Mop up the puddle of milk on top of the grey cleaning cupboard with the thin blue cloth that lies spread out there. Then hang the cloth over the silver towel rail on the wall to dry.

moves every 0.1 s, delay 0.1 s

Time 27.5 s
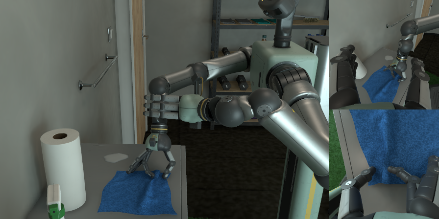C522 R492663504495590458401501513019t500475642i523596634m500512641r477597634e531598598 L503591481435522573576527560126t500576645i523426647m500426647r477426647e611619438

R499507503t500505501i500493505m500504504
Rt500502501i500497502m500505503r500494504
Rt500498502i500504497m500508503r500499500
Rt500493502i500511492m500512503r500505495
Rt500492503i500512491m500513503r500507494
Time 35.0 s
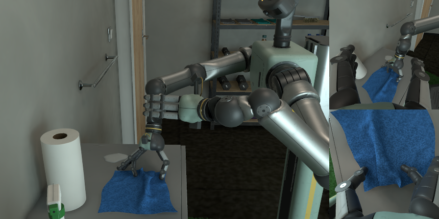C522 R484663504490586451402500519077t500452645i523603629m500547646r477602629e529601603 L503591481435522573576527559126t500576645i523426647m500426647r477426647e610619438

Rt500514499m500478498r500494505
Rt500520498i500494505m500474496r500494505
Rt500518499i500495504m500484498r500494504
Rt500513500i500499501m500497500r500496503
R498509503t500502501i500505496m500513503r500501499
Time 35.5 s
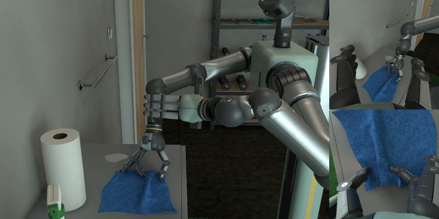C522 R485663504491586451402500519041t500461644i523594636m500520643r477598633e530601602 L503591481435522573576527560126t500576645i523426647m500426647r477426647e610619438

Rt500496501i500507494m500520503r500505496
Rt500496501i500505496m500517502r500505496
Rt500496501i500504496m500514502r500504496
Rt500496501m500513502r500502499
Ri500504497m500513502
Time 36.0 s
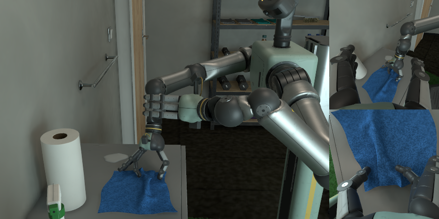C522 R484663504491586451402500519057t500459645i523599632m500534645r477602629e530601602 L503591481435522573576527559126t500576645i523426647m500426647r477426647e610619438

Rt500496501m500513501
Rm500513501
Rt500496501m500513501
Rt500495501
Rt500498501m500504501
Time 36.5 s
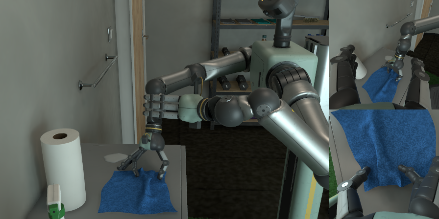C522 R484663504490586451402500519065t500458645i523603629m500541646r477603629e529601603 L503591481435522573576527559126t500576645i523426647m500426647r477426647e610619438

Rt500503500i500498501m500494500r500498502
Rt500507499i500494505m500487499r500494505
R501510502t500512499i500494505m500481498
Rt500514498i500494505m500478497r500494505
Rt500518498i500494505m500478496r500494505
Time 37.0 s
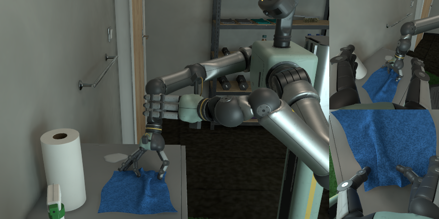C522 R485663504490586451402500519053t500460644i523598633m500531645r477598633e529601603 L503591481435522573576527559126t500576645i523426647m500426647r477426647e610619438

Rt500515498i500494504m500488497r500494504
Rt500511499i500499501m500499500r500496503
Rt500501501i500506496m500512503r500502499
Rt500495501i500510492m500518504r500505496
Rt500494502m500516503r500505495
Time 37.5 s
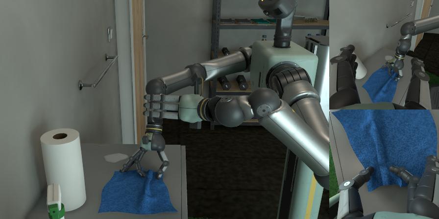C522 R485663504491587451402500519038t500467644i523596634m500523645r477598633e530601602 L503591481435522573576527560126t500576645i523426647m500426647r477426647e610619438

R499509503t500494502r500504496
Rm500511502r500502498
Rt500495502i500501499m500510502
Rt500494501m500510501
Rt500494501m500510501
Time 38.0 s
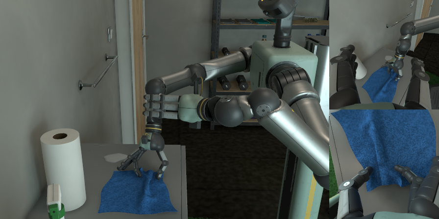C522 R484663504490586451402500519050t500465645i523602629m500532646r477603628e530601602 L503591481435522573576527559126t500576645i523426647m500426647r477426647e610619438

Rm500510501
Rt500493501
Rt500497501m500502501
Rt500502500i500499501m500496500r500499501
Rt500506500i500496503m500490499r500495504
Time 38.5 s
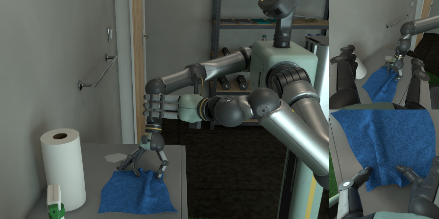C522 R484663504490586451402500520054t500464644i523602629m500536646r477603629e529601603 L503591481435522573576527559126t500576645i523426647m500426647r477426647e610619438

Rt500509499i500494505m500485498r500494505
Rt500511498i500494505m500482497r500494505
Rt500514498i500494505m500483496r500494505
Rt500511499i500495504m500492499r500494504
Rt500508500i500499501m500500501r500497502
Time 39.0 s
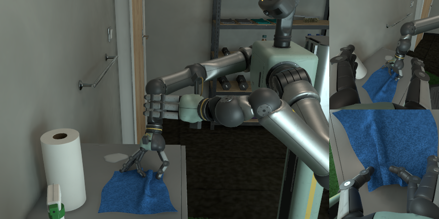C522 R485663504491586451402501519030t500469643i523595635m500517643r477598633e530601602 L503591481435522573576527560126t500576645i523426647m500426647r477426647e610619438

Rt500501501i500505496m500510503r500502498 L500501501
Rt500497501i500509493m500514503r500505496
Rt500496501r500505496
Rm500508501r500504497
Rt500499502m500505502
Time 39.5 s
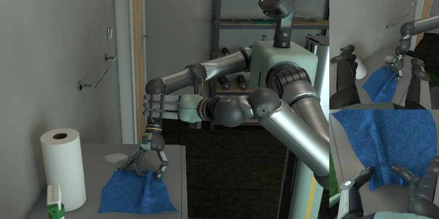C522 R485663504491586451402500519039t500469644i523602630m500525645r477601630e530601602 L503591481435522573576527559126t500576645i523426647m500426647r477426647e610619438

Rm500505502
Rt500500501m500499501r500499501
Rt500505500i500497503m500492499r500495504
Rt500506499i500494505m500490498r500494505
Rt500509498i500492506m500486496r500494505
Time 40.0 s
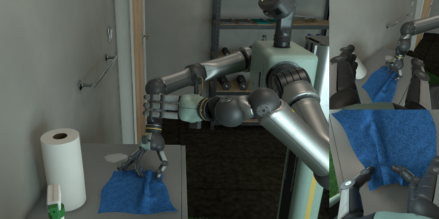C522 R485663504491586450402500519037t500469644i523601630m500524646r477600631e530601602 L503591481435522573576527559126t500576645i523426647m500426647r477426647e610619438

Rt500511498i500494505m500487496r500494505
R498509503i500494505m500492498r500494505
R497509504t500511498i500493505m500495499r500494505
R496509504t500510499i500494504r500494505
R496509504t500509499m500498500r500493505
